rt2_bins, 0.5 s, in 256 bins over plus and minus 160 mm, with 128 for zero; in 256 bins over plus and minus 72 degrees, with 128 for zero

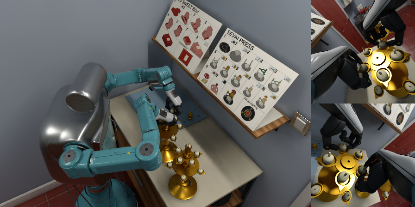R 420 82 312, 2 13 -99, 100 -6 1, 14, tips 17 27 106, 17 67 107, 6 44 63. L 456 174 312, -8 -9 -99, -78 63 0, 14, tips 17 -26 107, 17 -66 108, 6 -45 63. Base. Camera 415 -789 1347, -4 71 -71, 100 5 -1

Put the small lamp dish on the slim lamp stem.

0 128 128 124 128 128 128 255 128 128 128 128 128 128 128 128 128 128 128 124 128 128 128 254 128 128 128 128 128 128 128 128 128 128 128 128
